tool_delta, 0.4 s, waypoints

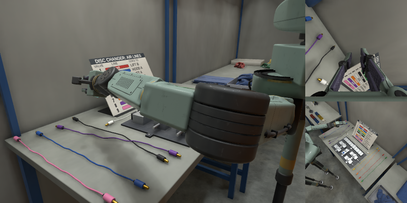R -259 168 734, -61 20 77, 13 -93 35, 24. Base. Camera 362, -1 31 95, 100 2 0

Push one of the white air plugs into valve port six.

R463504535485462548500 B500500500
